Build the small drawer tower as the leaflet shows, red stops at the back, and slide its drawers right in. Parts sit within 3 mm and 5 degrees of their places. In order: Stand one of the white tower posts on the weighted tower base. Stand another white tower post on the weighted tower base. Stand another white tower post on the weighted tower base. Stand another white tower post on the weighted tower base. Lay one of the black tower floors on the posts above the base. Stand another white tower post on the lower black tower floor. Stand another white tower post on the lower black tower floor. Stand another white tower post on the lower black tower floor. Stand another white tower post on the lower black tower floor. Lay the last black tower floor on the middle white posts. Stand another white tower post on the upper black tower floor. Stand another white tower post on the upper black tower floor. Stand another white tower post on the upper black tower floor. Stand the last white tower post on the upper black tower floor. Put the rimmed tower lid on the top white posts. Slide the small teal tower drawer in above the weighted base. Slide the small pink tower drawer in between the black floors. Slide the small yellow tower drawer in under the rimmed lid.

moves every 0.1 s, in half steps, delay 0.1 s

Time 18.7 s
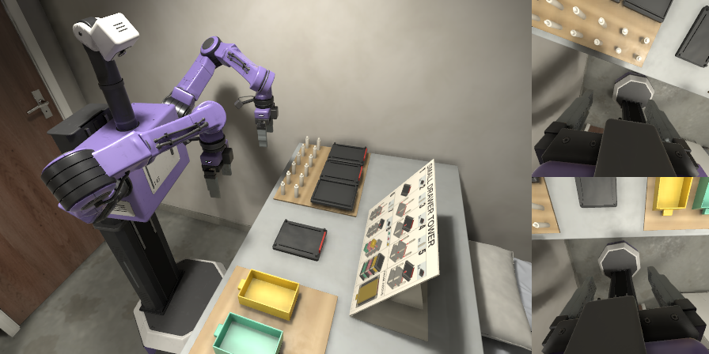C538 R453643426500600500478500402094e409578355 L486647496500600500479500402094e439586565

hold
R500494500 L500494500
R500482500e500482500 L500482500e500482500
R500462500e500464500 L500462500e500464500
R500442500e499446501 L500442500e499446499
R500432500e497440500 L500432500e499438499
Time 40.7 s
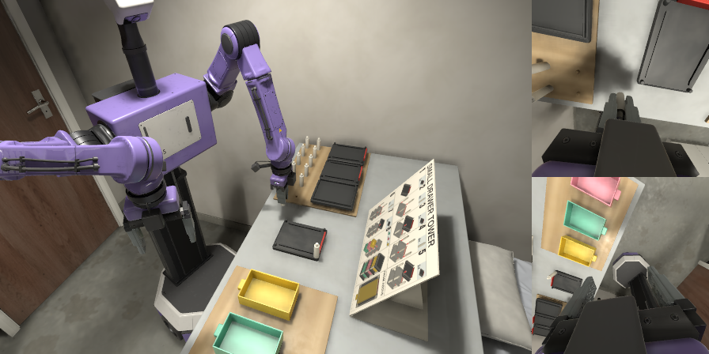C538 R434626358500600500403500476094e351571367 L497687452500600501463501407016e472557480

L466494355e482538451
L464500360e501544456
L467508365e516552461
L474524394e526556466
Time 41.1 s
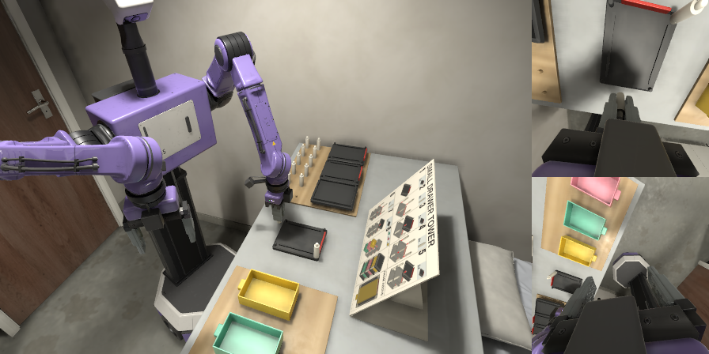C538 R434626358500600500403500476094e351571367 L493686430500600501463501407016e469563472

L482540427e528556472
L492538461
hold
hold
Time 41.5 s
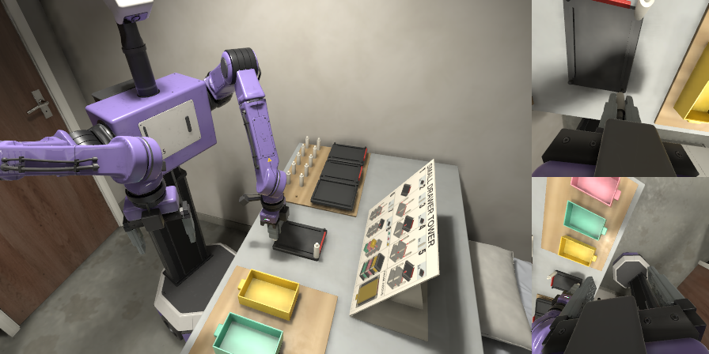C538 R434626358500600500403500476094e351571367 L490690416500600501463501407016e472571467

hold
hold
L500500500
hold
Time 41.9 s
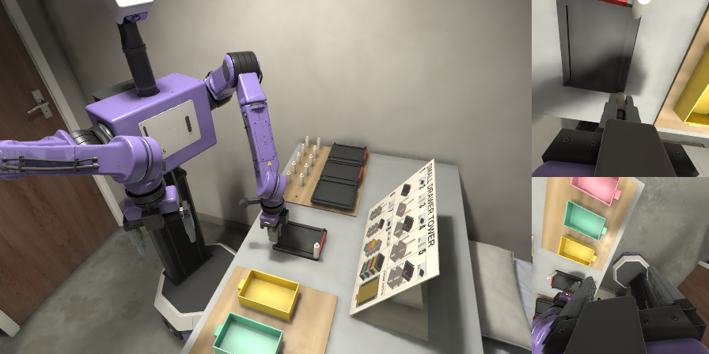C538 R434626358500600500403500476094e351571367 L490692415500600500463500407016e473572467

L500502500
L499504501e508504503
L499508501e513506505
L499510501e517510504
L501514501
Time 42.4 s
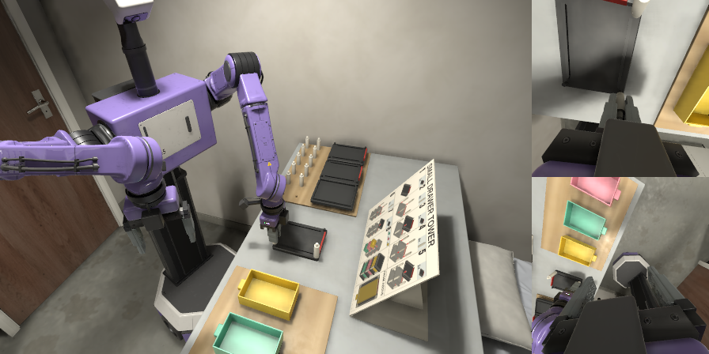C538 R434626358500600500403500476094e351571367 L489693416500600500463500407016e474573467

L500514500
L500516500
L500514500
L500514500
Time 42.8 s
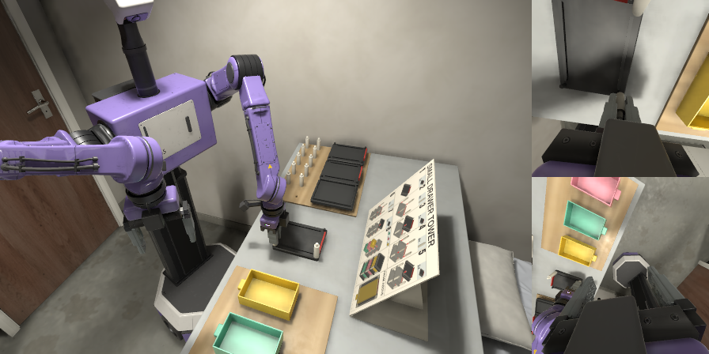C538 R434626358500600500403500476094e351571367 L489695416500600500463500407016e475574467

L500512500
hold
hold
hold
hold
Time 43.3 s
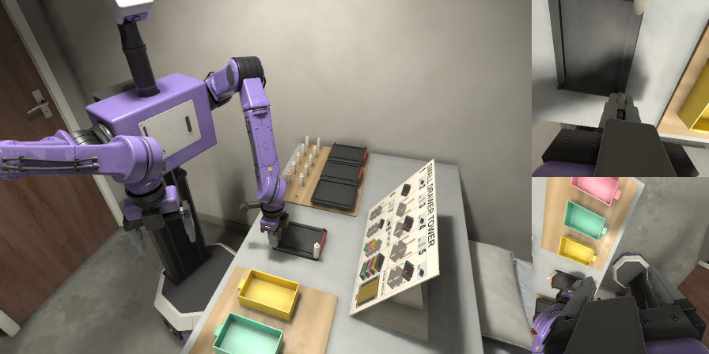C538 R434626358500600500403500476094e351571367 L489696416500600500463500407016e475576466

L500500500
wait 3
L500500500500500500520
hold
hold
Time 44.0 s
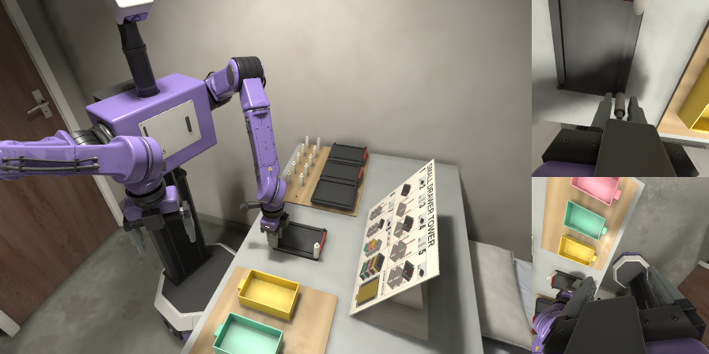C538 R434626358500600500403500476094e351571367 L489696415500600500463500407036e475575466

hold
L500498500
L500480500
L500454503
L506426519
L514408542
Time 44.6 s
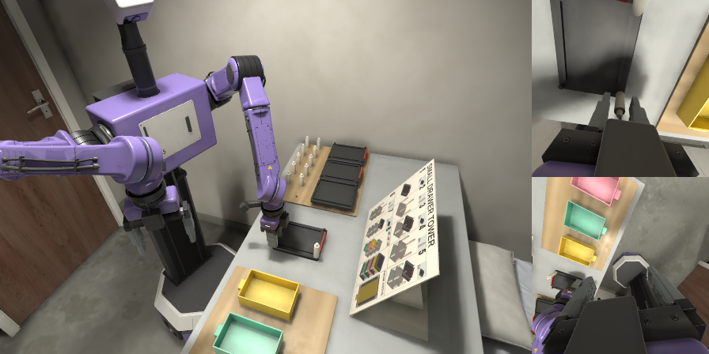C538 R434626358500600500403500476094e351571367 L490694415500600500463500407036e475574467

L528422578
L539450611
L549480634
L551496645
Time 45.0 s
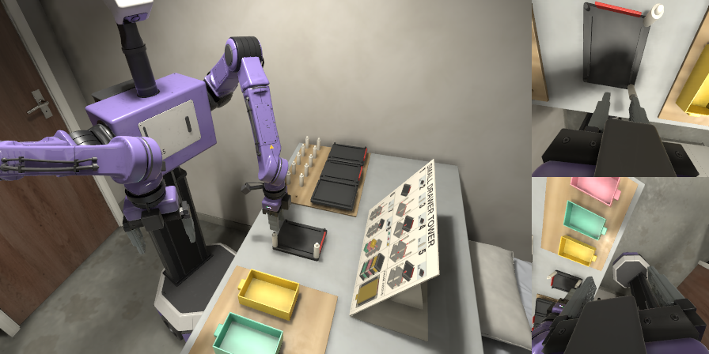C538 R434626358500600500403500476094e351571367 L493682424501600500463500407036e475563476

L550502650
L547504652
L540504653e533470589
L534504656
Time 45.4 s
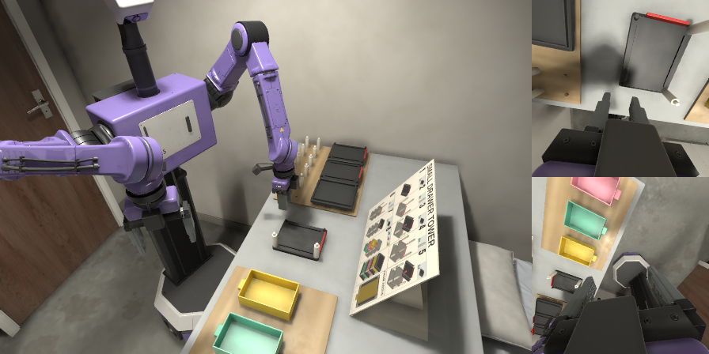C538 R434626358500600500403500476094e351571367 L500682446500600499463500407036e480557488

L524504657
L518506659
L511506658
L505504657
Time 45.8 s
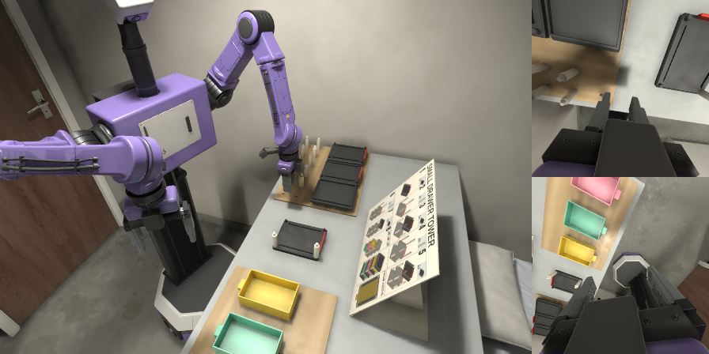C538 R434626358500600500403500476094e351571367 L505682469500600499463500407036e484553502

L503504643
L501504620
L500502584
L501502548
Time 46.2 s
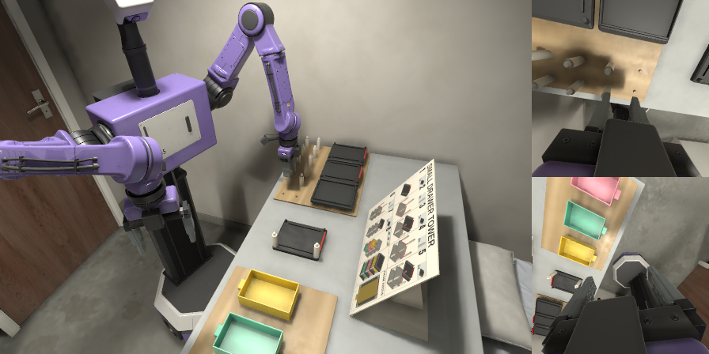C538 R434626358500600500403500476094e351571367 L505683491500600499463499407036e484550514

L500500521
hold
hold
hold
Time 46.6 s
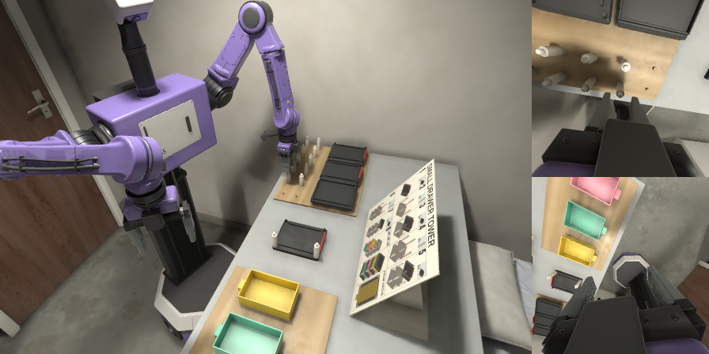C538 R434626358500600500403500476094e351571367 L505683497500600500463500407036e484550517

hold
hold
L500518500
L501536499
L501556499
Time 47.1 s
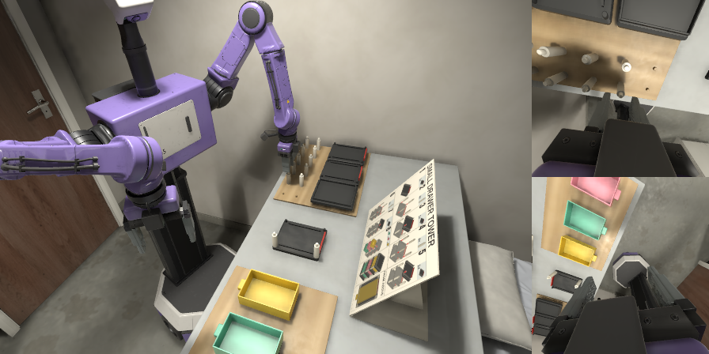C538 R434626358500600500403500476094e351571367 L505684497500600500463500407036e484550517

L501566499
L500566500
L500558500
L500540500
